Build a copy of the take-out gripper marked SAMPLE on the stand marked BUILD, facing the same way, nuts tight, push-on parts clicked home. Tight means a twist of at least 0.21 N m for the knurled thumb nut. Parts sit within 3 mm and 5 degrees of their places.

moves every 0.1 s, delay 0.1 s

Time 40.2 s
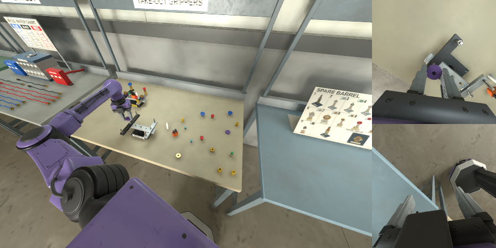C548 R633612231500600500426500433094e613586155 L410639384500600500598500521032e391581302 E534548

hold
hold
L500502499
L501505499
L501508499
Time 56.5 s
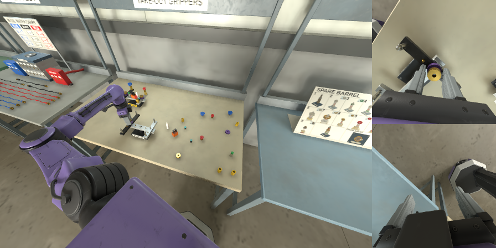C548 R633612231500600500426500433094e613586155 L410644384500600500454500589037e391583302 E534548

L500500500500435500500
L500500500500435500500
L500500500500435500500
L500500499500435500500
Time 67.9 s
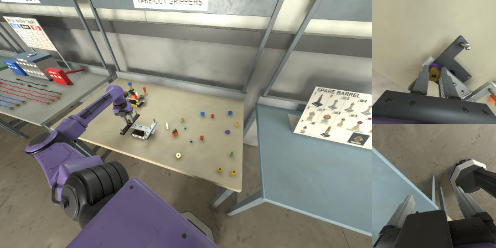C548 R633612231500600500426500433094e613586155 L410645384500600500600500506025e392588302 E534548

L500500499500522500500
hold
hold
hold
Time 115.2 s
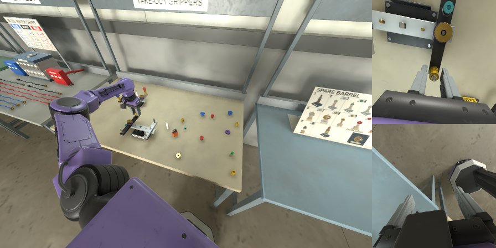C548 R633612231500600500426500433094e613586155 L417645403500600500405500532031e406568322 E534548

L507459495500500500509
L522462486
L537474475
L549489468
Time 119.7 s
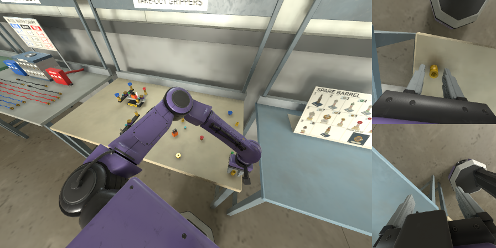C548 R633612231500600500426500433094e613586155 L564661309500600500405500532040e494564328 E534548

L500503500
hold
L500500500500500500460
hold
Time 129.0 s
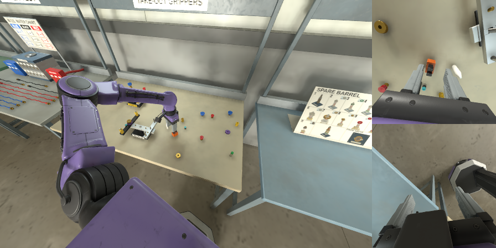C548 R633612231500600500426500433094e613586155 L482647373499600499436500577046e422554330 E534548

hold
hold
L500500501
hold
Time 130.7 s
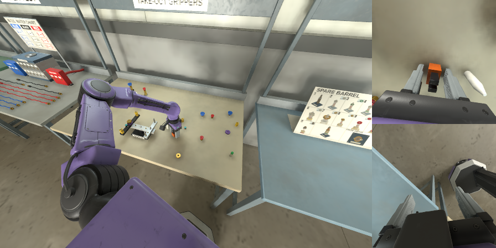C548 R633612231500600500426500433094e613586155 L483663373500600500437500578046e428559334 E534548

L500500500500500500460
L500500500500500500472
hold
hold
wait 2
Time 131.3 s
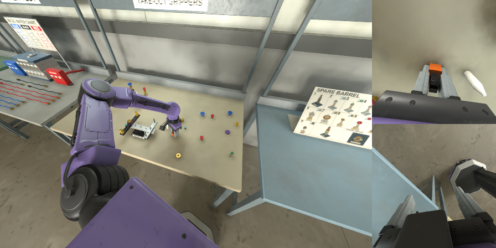C548 R633612231500600500426500433094e613586155 L483663373500600500437500578024e428559334 E534548

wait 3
L500494500
L498486500500501500500
L491473501500505500500
L481464502500510500500
L470463503500515500500e461502480
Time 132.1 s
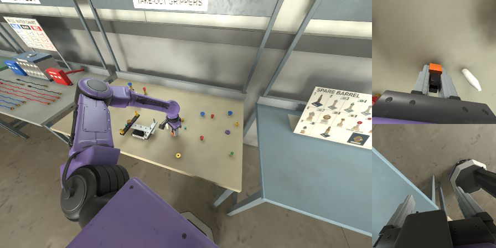C548 R633612231500600500426500433094e613586155 L481658374500600500440500580024e422557331 E534548

L462468503500519500500
L457473504500522501500
L456474504500523501500
L457476504499523501500
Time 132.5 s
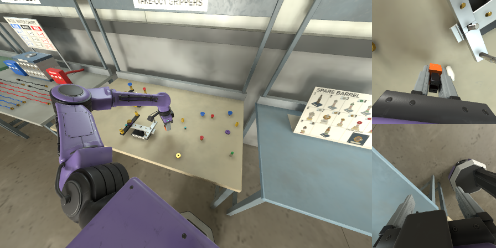C548 R634612231500600500426500433094e613586155 L469646375501600501459500591024e407562322 E534548

L457479503499523501500
L456483503499523501500
L456488504500523501500
L456493504500523501500
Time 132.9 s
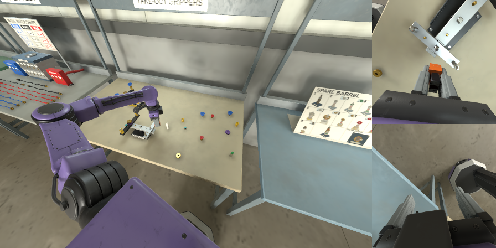C548 R633612231500600500426500433094e613586155 L454639376501600500486500599024e397575313 E534548

L456498504500523501500
L455501504500523501500
L456503504500522501500
L461508504500520501500
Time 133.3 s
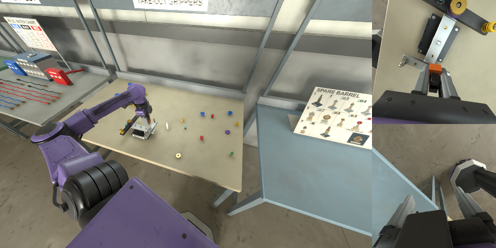C548 R633612231500600500426500433094e613586155 L439638377501600500513500599024e394587305 E534548

L467513503500516501500
L479516502500510500500
L490516501500505500500
L498511500
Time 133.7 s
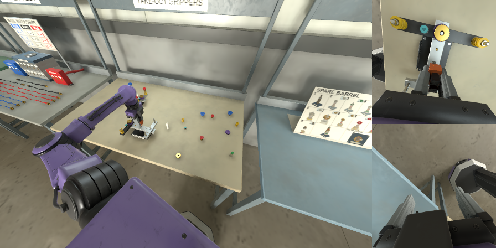C548 R634612231500600500426500433094e613586155 L429643378500600500530500595024e393592302 E534548

hold
L500501500
hold
hold
L500502499
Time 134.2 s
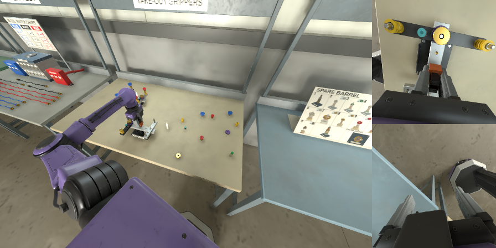C548 R633612231500600500426500433094e613586155 L428645378500600500531500595024e393592302 E534548

L500505499
L500508499
L500508499
L500508499
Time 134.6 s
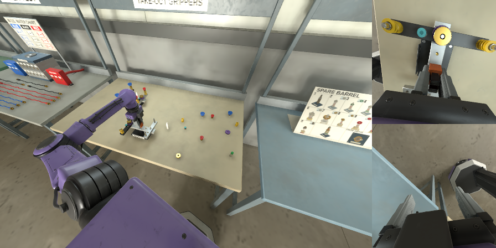C548 R633612231500600500426500433094e613586155 L428647378500600500531500595024e393592302 E534548

L500506500
L500506500
hold
hold
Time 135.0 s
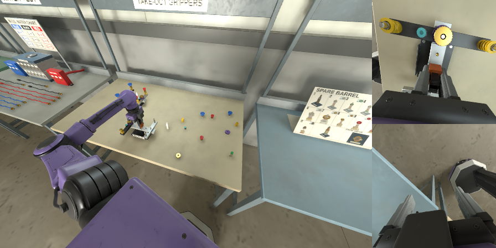C548 R633613232500600500426500433094e613586156 L428648379500600500531500595024e393592303 E534548

hold
L501504499
L502502499
L502502500
L501501501
L500499502
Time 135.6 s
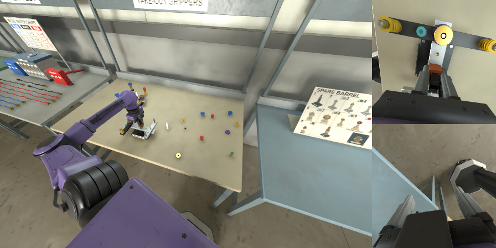C548 R634612231500600500426500433094e613586155 L429648378500600500531500595024e393592302 E534548

L499498501
L498499501
L498499500
L498500499
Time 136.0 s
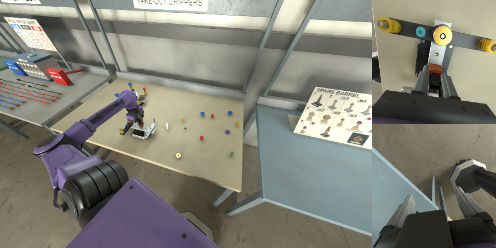C548 R633612232500600500426500433094e613586155 L428648378500600500531500595024e393592302 E534548

L498500498
L499500498
L500500498
L501500498
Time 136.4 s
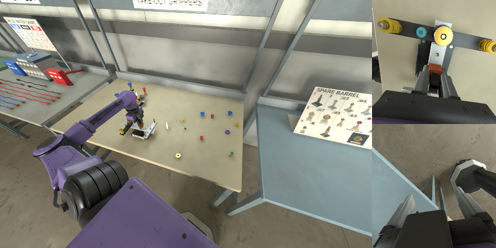C548 R633612231500600500426500433094e613586155 L428648378500600500531500595024e393593301 E534548

L502500499
L501501499
L500502500e501502501
Le501503501
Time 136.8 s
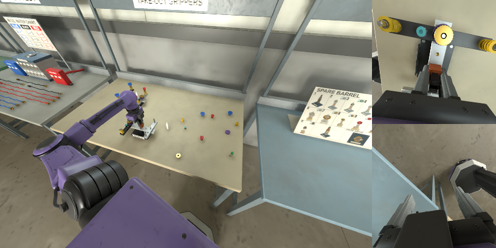C548 R633612231500600500426500433094e613586155 L429648378500600500531500595024e393592302 E534548

L499502500
hold
hold
hold
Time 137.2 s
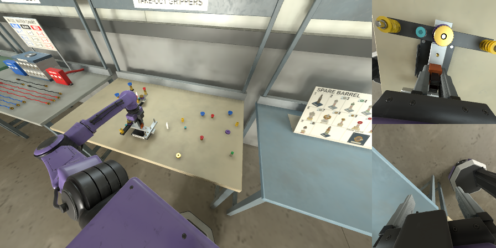C548 R633612231500600500426500433094e613586155 L428649378500600500531500595024e393593302 E534548

L500502500
L500505500
L500507500
L500509500
L499511500
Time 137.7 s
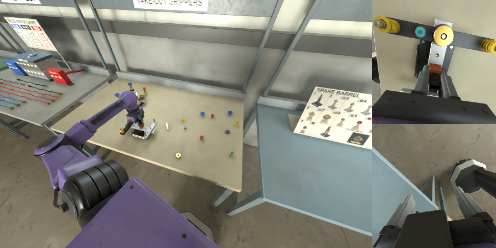C548 R633612232500600500426500433094e613586156 L428649379500600501531499595024e393593303 E534548

L499513499
L499513499
hold
L499509499
L499505499
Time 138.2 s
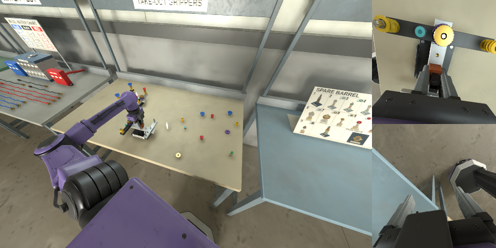C548 R633612232500600500426500433094e612586156 L428650379500600501531499595024e393592303 E534548

L499501499
L499497500
hold
L499496500
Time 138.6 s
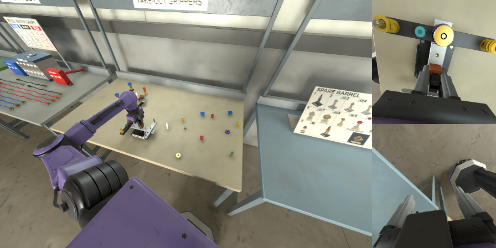C548 R633612231500600500426500433094e613586155 L428649378500600500531500595024e393592301 E534548

hold
hold
L500497500500500500513
hold
L500498499
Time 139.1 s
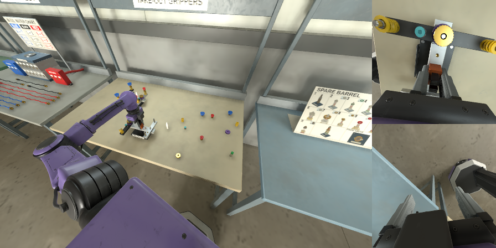C548 R633612231500600500426500433094e613586155 L428649378500600501531499595037e393592302 E534548

hold
L500499500
L500494500
L500485500
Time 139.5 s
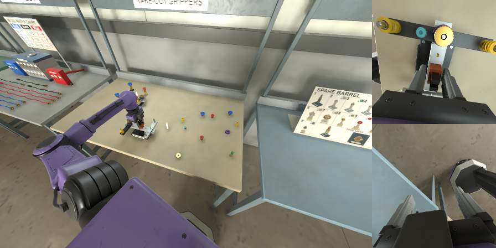C548 R633612231500600500426500433094e613586155 L428648378500600500531500595037e393592301 E534548

L501470500e500495502
L504458499e500492504
L517458494
L533466489
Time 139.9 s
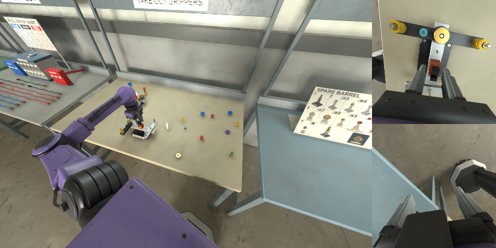C548 R633612231500600500426500433094e613586155 L429638378500600501531499595037e393590302 E534548

L548483484
L557497482
L561507480499500500500
L562509480
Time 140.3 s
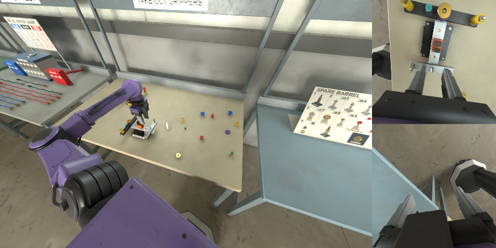C548 R633612231500600500426500433094e613586155 L445632373500600501531499595037e394582308 E534548

L562509480
L561509480
L561510480
L562509480
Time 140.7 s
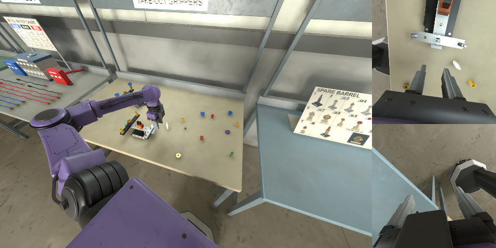C548 R633612231500600500426500433094e613586155 L467635366499600500531500595037e402567318 E534548

L562510480
L562509480
L562510480
L563510480
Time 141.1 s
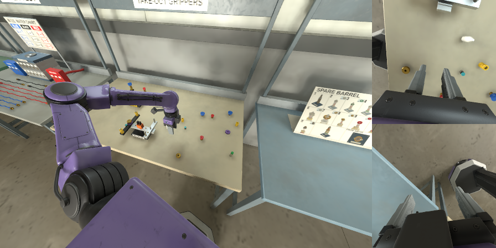C548 R633612231500600500426500433094e613586155 L488639359499600500531500595037e419553329 E534548

L563510480
L563509480e558490516
L562509481e559496513
L562509480e559499509
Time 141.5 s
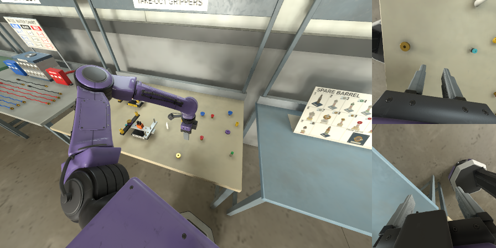C548 R633612231500600500426500433094e613586155 L509642352499600500531500595037e441548335 E534548

L563509481e560501505
L563509480e560505502
L563509481e559507498
L563509480e558511495
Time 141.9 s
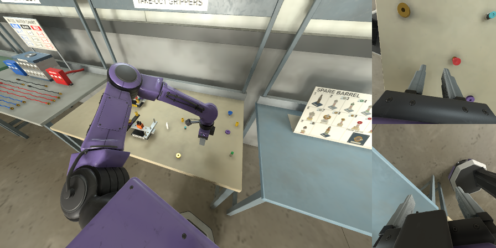C548 R633612231500600500426500433094e613586155 L531645346499600500531501595037e462549336 E534548

L562510481e557514491
L562509481e556517488
L559509482e553518485
L555508483e548518483
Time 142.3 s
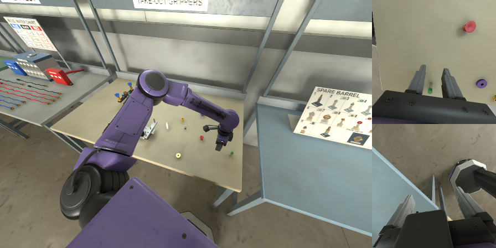C548 R633612231500600500426500433094e613586155 L552649339499600500531501595037e482554332 E534548

L543506486e537516485
L530504491
L516502496
L507501499
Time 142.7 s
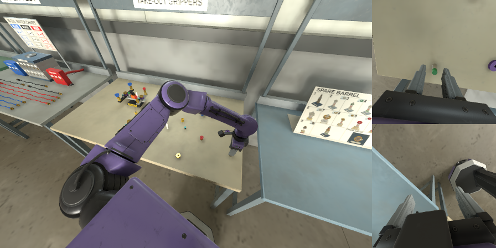C548 R633612232500600500426500433094e612586155 L566651335499600500531501595037e492559328 E534548

hold
hold
hold
L500506502
L500513503
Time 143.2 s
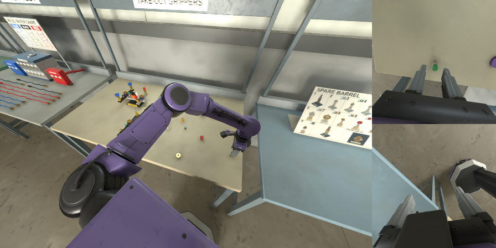C548 R633612231500600500426500433094e613586155 L568651334500600500531500595037e492559328 E534548

L499523502
L499527501
L499524500
L500517500
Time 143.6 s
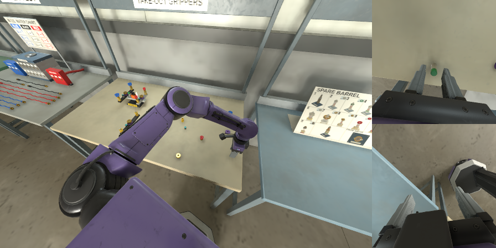C548 R633612231500600500426500433094e613586155 L567658335500600500531500595037e494564328 E534548

L500509500
hold
hold
L500500500500500500463
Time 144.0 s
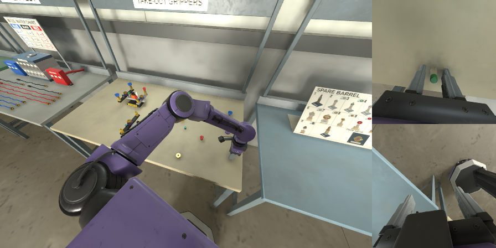C548 R633612231500600500426500433094e613586155 L567662335500600500531500595037e495566327 E534548

hold
hold
hold
hold
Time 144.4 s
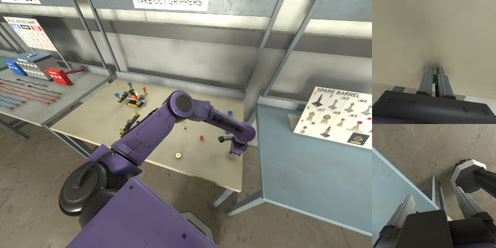C548 R633612231500600500426500433094e613586155 L567662335500600500531500595013e495566327 E534548

hold
L499493501
L497485502
L485476505e481481509
L471472509e469475514
L455474514e456473518
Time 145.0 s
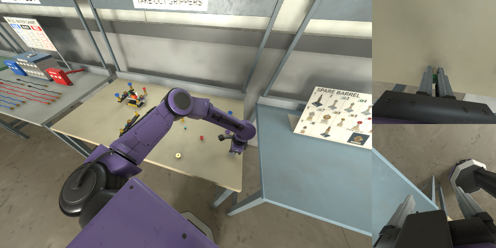C548 R633612231500600500426500433094e612586155 L565657336500600500531500595013e489560330 E534548

L444481517e449476518
L438487519e444480516
L436489520e442484513
L436489520e441486509
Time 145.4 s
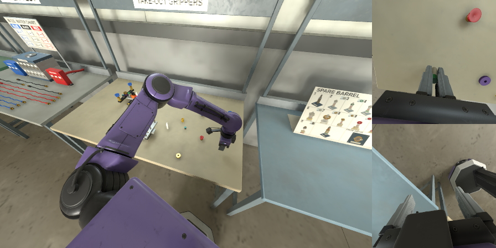C548 R633612231500600500426500433094e613586155 L546650342501600500531499595013e471552335 E534548

L436490519e440489505
L436490519e439492501
L436490519e438494497
L436489520e438499494
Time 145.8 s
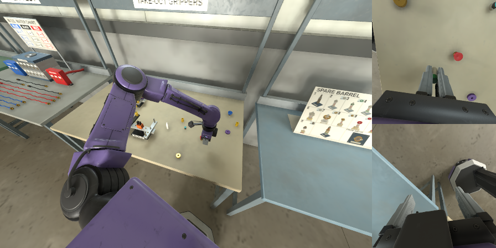C548 R633612231500600500426500433094e613586155 L524646349501600500531500595013e449549336 E534548

L436489520e437502490
L435490520e438507486
L435490520e439511482
L436490520e440516478
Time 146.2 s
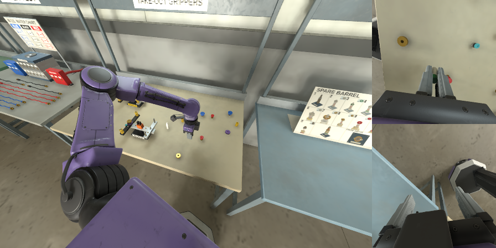C548 R633612231500600500426500433094e613586155 L502642356501600500531500595013e427551332 E534548

L436489520e443521475
L436490519e446527472
L436490519e450535470
L436490519e455545468
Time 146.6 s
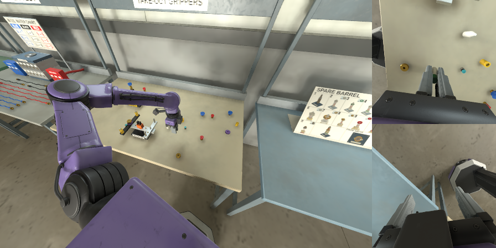C548 R633612231500600500426500433094e613586155 L480638362501600500531500595013e407560322 E534548

L437490520
L437491520
L436491519
L435491520
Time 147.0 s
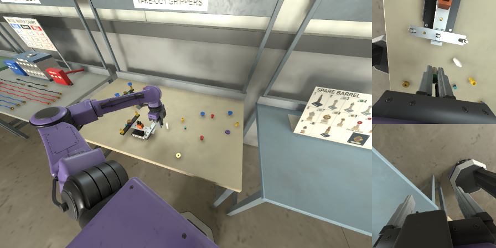C548 R633612231500600500426500433094e613586155 L459634369501600500531499595013e396579311 E534548

L435490520
L435490520
L436491519
L440496518
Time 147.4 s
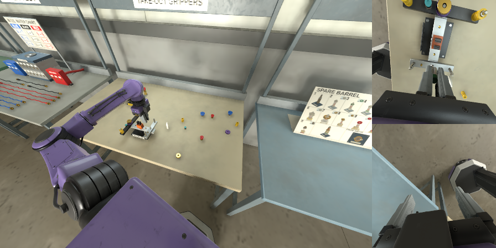C548 R633612231500600500426500433094e613586155 L436631376501600500531500595013e393589304 E534548

L447504516
L464519511
L480530506
L493532502
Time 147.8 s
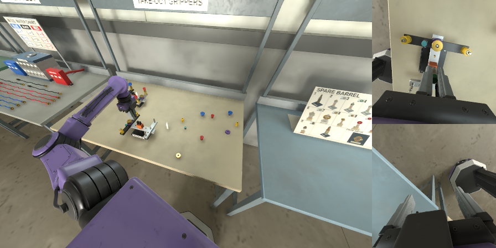C548 R634612231500600500426500433094e613586155 L420634381501600500531500595013e393591302 E534548

L498526500
L499515500
hold
hold
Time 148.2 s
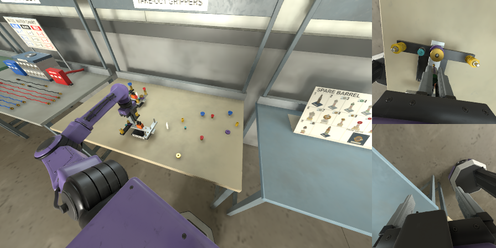C548 R633612231500600500426500433094e613586155 L419642381500600500531500595013e393593301 E534548

hold
hold
L501504499
L501508498
L501511498
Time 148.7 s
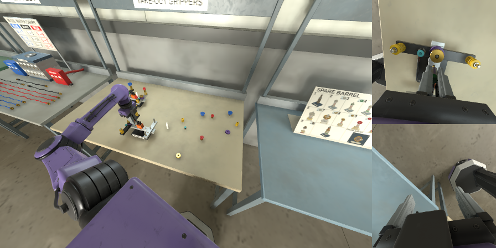C548 R633612231500600500426500433094e613586155 L419643381500600500531500595013e393593301 E534548

L500511499
L500510500
L500508500
L500505500
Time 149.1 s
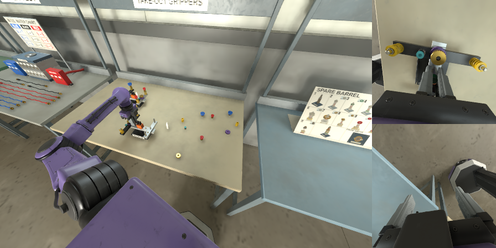C548 R633612231500600500426500433094e613586155 L419647381500600500531500595013e393594301 E534548

hold
hold
hold
L500502499
L500505499
